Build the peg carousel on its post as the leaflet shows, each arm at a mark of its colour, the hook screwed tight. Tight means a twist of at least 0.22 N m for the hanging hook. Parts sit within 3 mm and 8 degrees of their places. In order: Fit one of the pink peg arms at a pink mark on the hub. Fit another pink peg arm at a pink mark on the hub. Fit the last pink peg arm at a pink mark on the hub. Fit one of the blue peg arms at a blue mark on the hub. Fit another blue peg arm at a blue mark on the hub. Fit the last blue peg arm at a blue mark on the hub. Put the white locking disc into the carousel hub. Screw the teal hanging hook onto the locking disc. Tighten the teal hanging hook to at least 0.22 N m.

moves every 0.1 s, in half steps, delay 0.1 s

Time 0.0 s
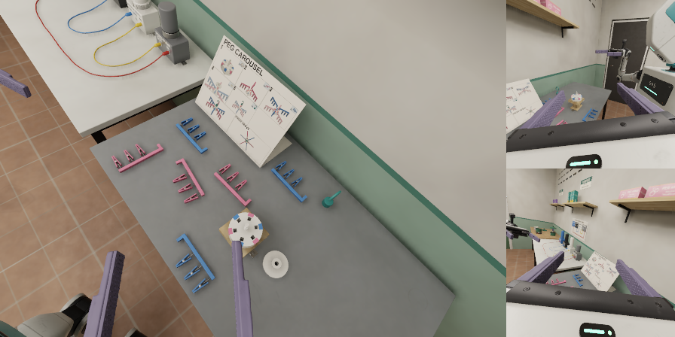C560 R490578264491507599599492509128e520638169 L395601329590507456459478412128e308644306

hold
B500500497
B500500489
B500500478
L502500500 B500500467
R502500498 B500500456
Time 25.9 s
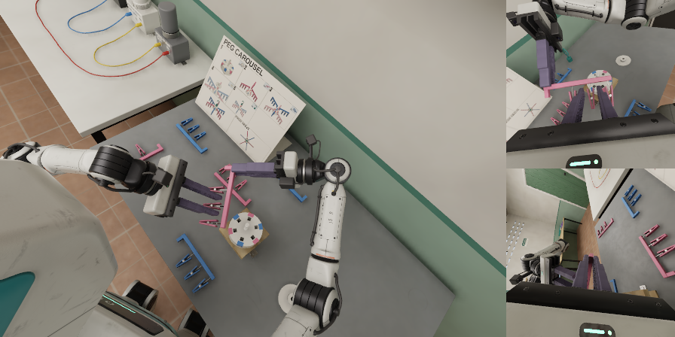C560 R510648331409538517540592506011e557648250 L501654306575566497486512402030e387646325

L484486500
L454460502
R499502490500498498500 L443458510500496500500
R495504475501496492500 L454484520498492502500
R493510450504492483500 L459508538495486507500
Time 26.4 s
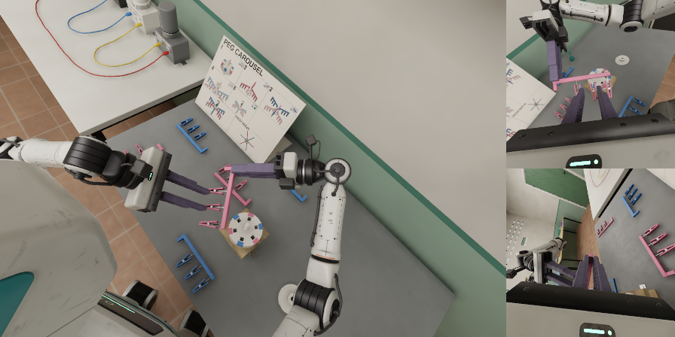C560 R509648329410541516542590507011e558648249 L491647308575566500489512401030e379642325

R490516425505486477500 L448522560493478511500e444486489
R487518405504482471500e524510456 L434526576493472511500
R486520397504480467500 L426528581492470513500
R488520397506480467500e534490451 L425530583492470513500
R490520396506478469500e539476446 L425530583492470513500
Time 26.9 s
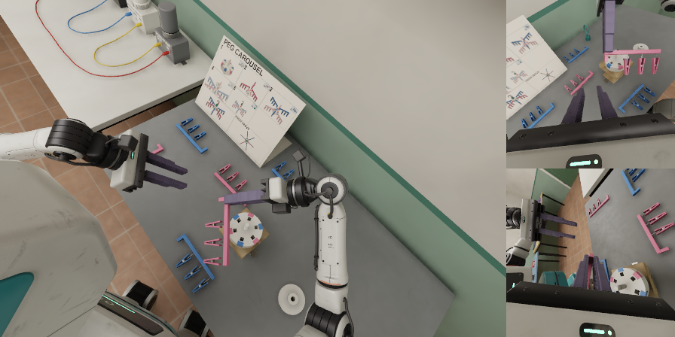C560 R506653304423564507564575519011e566649236 L473654328566574512513504401030e362638321

R490518396506478469500 L423530583492470515500
R492518400506480467500e531468457 L423530583492470515500
R501518419504480467500e528458472 L424532581492470513500
R513518446504480467500e523450491 L426534579494470513500
R527518478506480467500e514452510 L431546574494472513500
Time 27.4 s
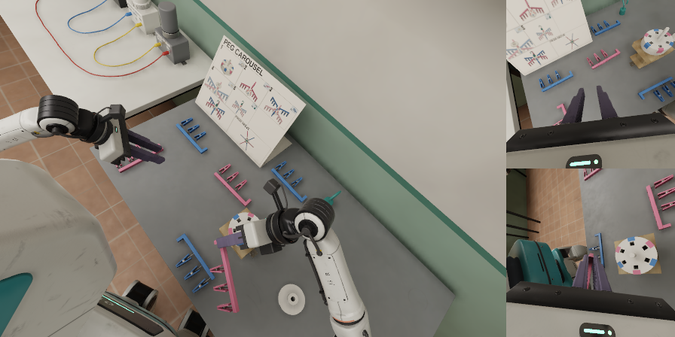C560 R505659281446584499578551536011e574640226 L453663350551583522540500408030e351635316

R539516505506480467500e507454523 L438562565493474511500
R545514520506482467500e505452525 L445576558495478511500
R548514526506482467500e505446524 L448584551495480509500
R550514525508482467500e503442522 L454588547495482509500
R550514525508482467500e502448516 L458586544497482508500
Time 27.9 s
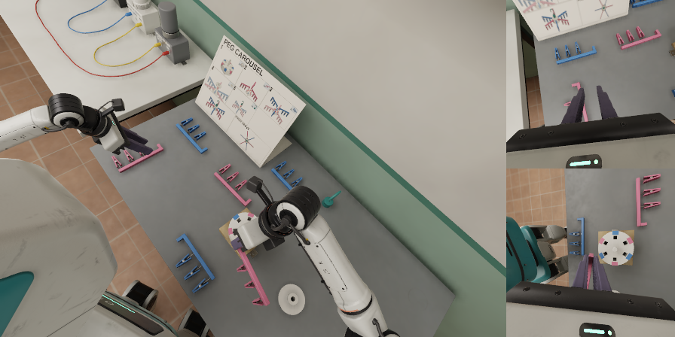C560 R516663285472596496582526551011e576629231 L439681365539588526556499417030e348636313

R548516524508482467500e500454514 L468574535499486506500
R543520522506484471500e496462517 L479554521501492504500
R533522520505488477500e497476510 L489532510500496502500
R520520513504492485500 L496510503
R509516505 L500500500
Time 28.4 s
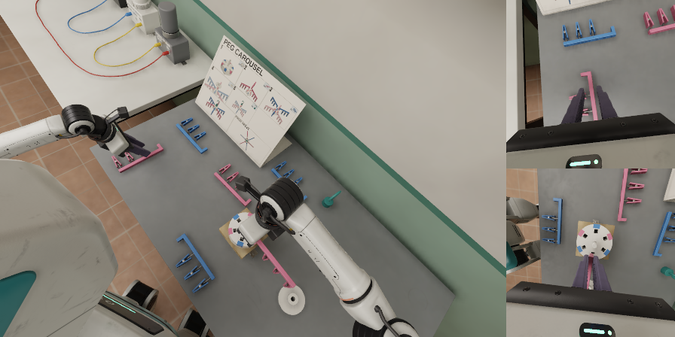C560 R527667291498600500577502563011e576618235 L433696371534590528563500423030e348641311

R504510499502498498500
hold
hold
hold
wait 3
R498502500498500500500 L505512503
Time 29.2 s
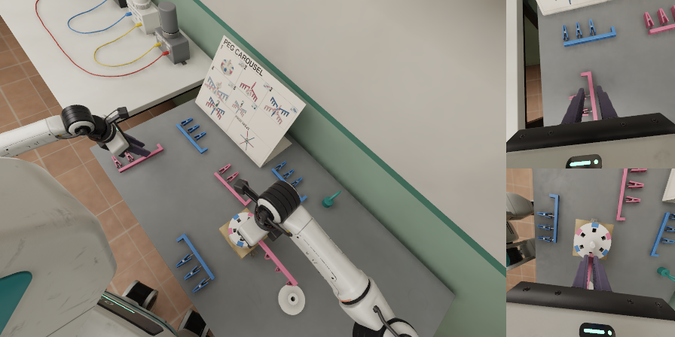C560 R528669291500600501576500565011e576618235 L433696371533590528564500423030e348640311

R498504502496502499500 L511524509
R498506502496502499500 L516538512
R500508502 L516542512
R500510500498500500500 L511534509
R500512500 L509520505500500500500
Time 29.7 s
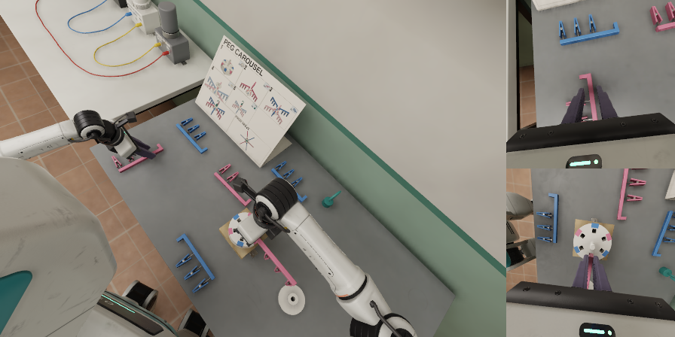C560 R528670291500600498577501564011e575619236 L436704374533590528563500423030e351644312

R498516500 L505510503
R498518500
hold
R498518500 L500500502500500500470
hold
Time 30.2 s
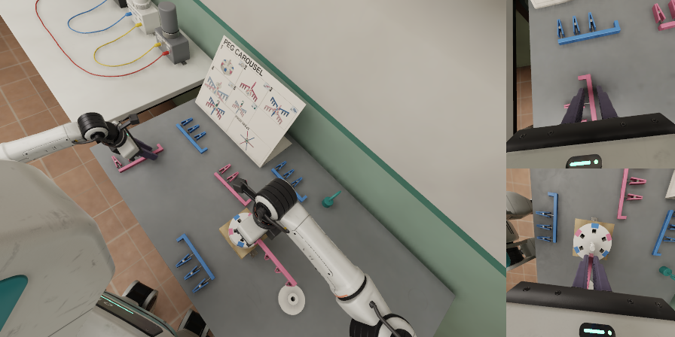C560 R528671291501600498577500564011e575619236 L437706374533590528563500423030e353645312

hold
hold
hold
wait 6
L502502502
hold
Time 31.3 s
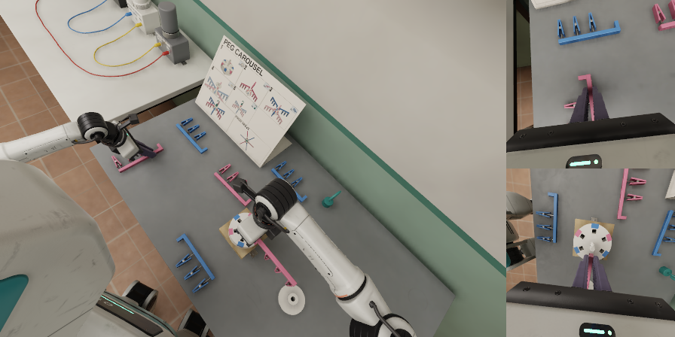C560 R528671291501600498577500564011e575619236 L437706374534590528563500423011e353645312

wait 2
R498512500
R498506500
R498500500
R498496500e500488500
R498494500e500486502
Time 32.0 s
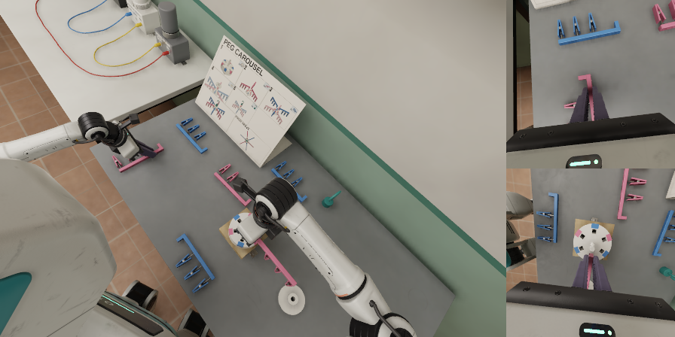C560 R528671291500600498577501564011e575618236 L437706374533590528563500423011e353645312

R500496500e502492498
hold
hold
hold
hold
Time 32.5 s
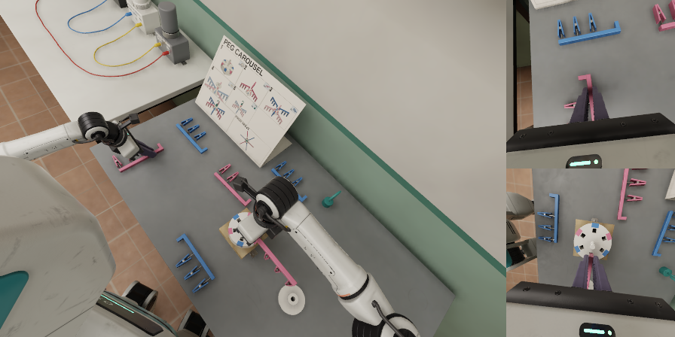C560 R528670291500600498577501564011e575617236 L437706374533590528563500423011e353645312

hold
R500502500500498502500
R500504502501498504500
R500508500
R500512500
R500512500
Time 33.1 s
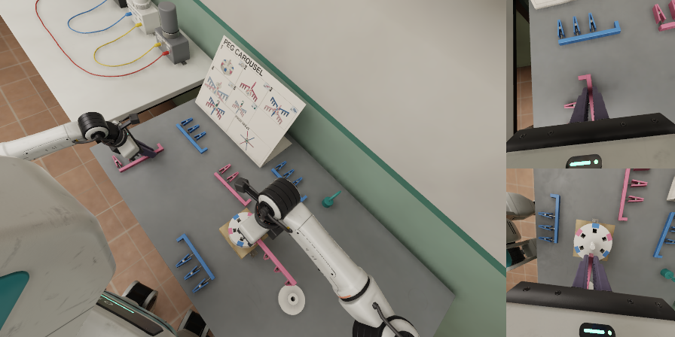C560 R528671291498600498576503565011e575618235 L437706374533590528563500423011e353645312

R500508500
R500504500
hold
hold
R500504500 L500490500
R500508500 L503476495498500500500
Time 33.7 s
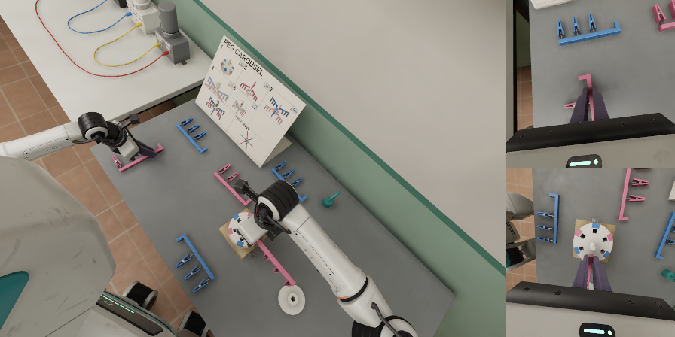C560 R528673291498600498576503565011e575618235 L437706374533590528563500423011e353645312

R500512500 L515458478490502499500
R500512500500500500510 L530446456481504496500
R500510500500500500508 L544440436475508493500
R500506500 L554440420469510492500
L559440415465510493500
